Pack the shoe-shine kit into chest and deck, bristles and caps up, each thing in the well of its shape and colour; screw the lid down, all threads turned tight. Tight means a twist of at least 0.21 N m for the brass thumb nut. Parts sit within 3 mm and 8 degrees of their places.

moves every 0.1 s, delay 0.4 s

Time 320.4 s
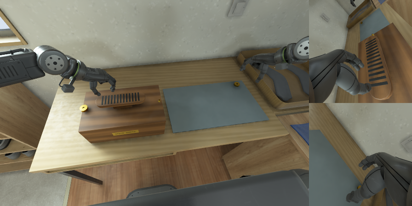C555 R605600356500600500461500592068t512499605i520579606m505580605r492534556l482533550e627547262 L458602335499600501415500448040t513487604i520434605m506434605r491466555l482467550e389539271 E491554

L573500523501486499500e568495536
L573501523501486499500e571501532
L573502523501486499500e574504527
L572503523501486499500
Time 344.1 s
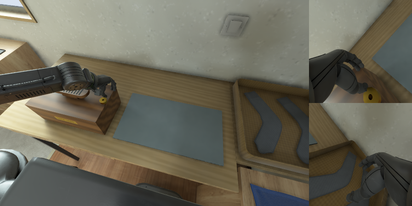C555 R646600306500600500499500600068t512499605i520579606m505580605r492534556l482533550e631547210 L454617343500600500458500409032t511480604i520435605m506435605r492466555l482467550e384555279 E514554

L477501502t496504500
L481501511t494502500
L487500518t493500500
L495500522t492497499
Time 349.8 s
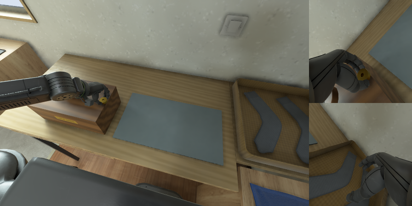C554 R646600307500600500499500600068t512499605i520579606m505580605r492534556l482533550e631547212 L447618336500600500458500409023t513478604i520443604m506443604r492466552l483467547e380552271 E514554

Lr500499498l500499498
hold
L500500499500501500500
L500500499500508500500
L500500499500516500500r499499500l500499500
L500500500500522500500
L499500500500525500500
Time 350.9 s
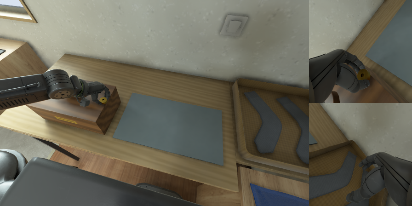C554 R646600306500600500499500600068t512499605i520579606m505580605r492534556l482533550e631547211 L447618336500600500441500419023t513478604i520444605m505443604r491465548l482465543e380551270 E514554

L500500499501527500500
L500500499500527499500
L500500499500527500500
L500500499500527500500
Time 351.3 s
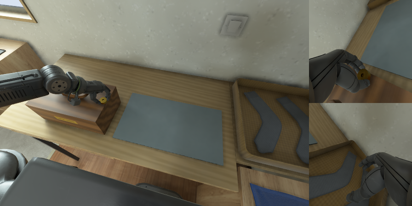C554 R646600306500600500499500600068t512499605i520579606m505580605r492534556l482533550e631547211 L447618336500600500421500438023t514478604i520443605m505443604r491464547l482465543e380551271 E514554

L500500499500527500500
L500500499500527500500
L500500499500527500500
L500500499500527500500t499471488
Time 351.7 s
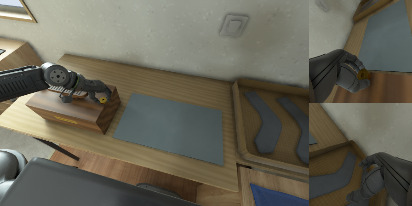C554 R646600306500600500499500600068t512499605i520579606m505580605r492534556l482533550e631547211 L447618336500600500409500460022t514478604i520443605m505443604r491464547l482465543e381552273 E514554

L500500499500527500500
L500500499500526500500
L500500499500522500500
L500499499500498500500t497471488
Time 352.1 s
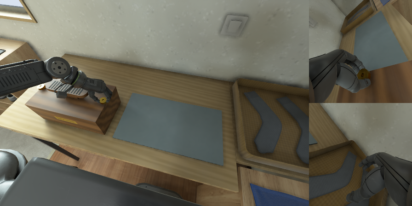C554 R646600306500600500499500600068t512499605i520579606m505580605r492534556l482533550e631547211 L447618336500600500401500487022t516478604i519443605m505444604r491464547l482465543e382554277 E514554

hold
hold
Lt496471488
hold
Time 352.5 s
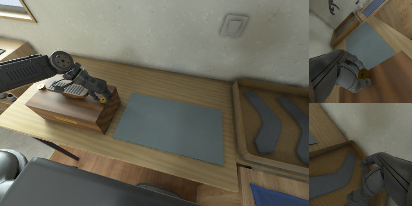C554 R646600306500600500499500600068t512499605i520579606m505580605r492534556l482533550e631547211 L447618336500600500401500512022t517478604i519443605m504444604r491464547l482465543e385556282 E514554

hold
L500500499500507500500
L500500499500515500500
L500500499500522500500t496472488
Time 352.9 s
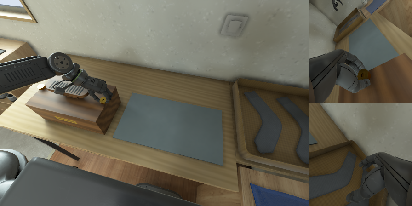C554 R646600306500600500499500600068t512499605i520579606m505580605r492534556l482533550e631547211 L447618336500600500400500503022t515478604i520443605m504444604r491464547l482465543e384555280 E514554

L500500499500526500500
L500499499500527500500
L500499499500528500500
L500499499500528500500
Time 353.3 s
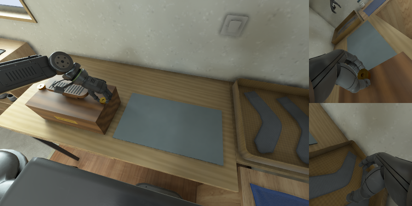C554 R646600306500600500499500600068t512499605i520579606m505580605r492534556l482533550e631547211 L447618336500600500401500510022t515478604i519443605m504444604r491464547l482465543e385555281 E514554

L500499499500527500500t493472488
L500500499500523500500
L500500499500518500500e510500514
L500500499500514500500t490472488i499515495
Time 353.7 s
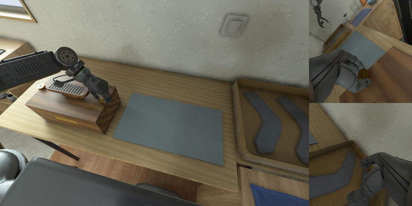C554 R646600306500600500499500600068t512499605i520579606m505580605r492534556l482533550e631547211 L447618336500600500408500540022t517478604i519443605m504444604r491464547l482465543e389558287 E514554

L500500499500512500500e507490511
L499499499500497500500t488472488e499502498
hold
Lt487472487
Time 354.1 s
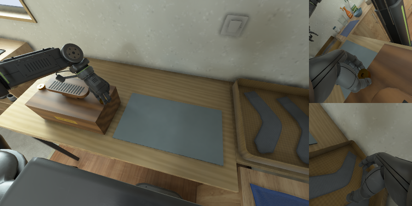C554 R646600306500600500499500600068t512499605i520579606m505580605r492534556l482533550e631547211 L447618336500600500419501558022t519478604i519443605m504444604r491464547l482465543e391559291 E514554

L500500499
hold
Lt496485496i499508498m501507498
Lt499498500i500501500m500501500
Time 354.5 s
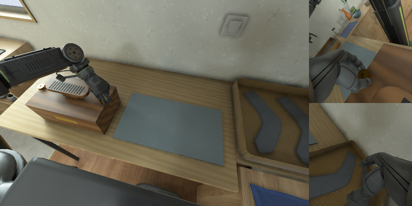C554 R646600306500600500499500600068t512499605i520579606m505580605r492534556l482533550e631547211 L447618336500600500417501556022t517478604i519443605m504444604r491464547l482465543e391559290 E514554

Lt500501500i500499500m500499500
Lt499501500i500498500m500498500
Lt498501500i500498500m500497500
Lt498502500i500497500m500497500
Lt497509500i500492500m500492500r500501502l500500501
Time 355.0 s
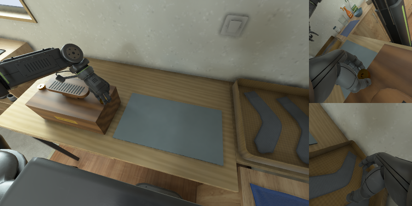C554 R646600306500600500499500600068t512499605i520579606m505580605r492534556l482533550e631547211 L447618336501600500417501555024t518479604i519443605m504443604r491464547l482465543e391559290 E514554

Lt495510500i500494500m501493501r500502505l500502504
Lt496507500i500495500r500500504l500501503
Lt497501500r500500503l501502504
L499499499m501499500r500500502l501501503
hold
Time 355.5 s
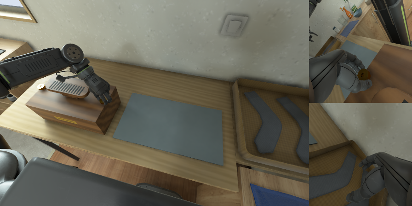C554 R646600306500600500499500600068t512499605i520579606m505580605r492534556l482533550e631547211 L447618336500600500417501556036t516485604i520436605m504437604r491465548l482465544e391559290 E514554

Lr500500502
Ll500500501
Lr500500502l500500501
Ll500500501
hold
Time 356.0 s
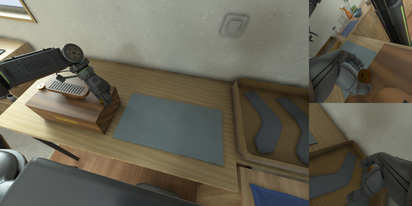C554 R646600306500600500499500600068t512499605i520579606m505580605r492534556l482533550e631547211 L447618336500600500417501556042t513488604i520433605m505433605r492466553l482467549e391559290 E514554

L499494499
L499481499e499490501
L499468498500499500500t500505500i500495500m500495500e496481498
L499458496500496500500t500511500i500489500m500489500e494475496
L498457493500491500500t500513500i500487500m500487500
L498460489500486500500t500510500
L496466486500481500500
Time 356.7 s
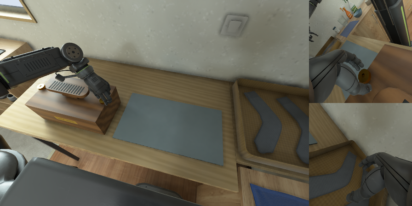C554 R646600306500600500499500600068t512499605i520579606m505580605r492534556l482533550e631547211 L447615336500600500417500556042t513488604i520433605m505433605r492466555l482467550e391557290 E514554

L496470485500479499500
L496473485500477499500
L496475484499476499500
L496476484499476500500
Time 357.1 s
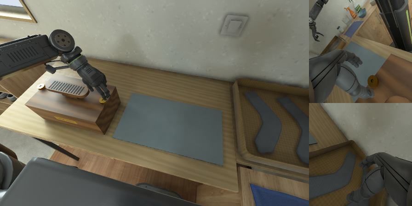C554 R646600306500600500499500600068t512499605i520579606m505580605r492534556l482533550e631547211 L447604334500600500413500550066t513500605i520421605m505421605r492466555l482467550e388552287 E514554

L496476485500477500500
L496479486500480500500
L496482488500484499500
L497487491500488499500
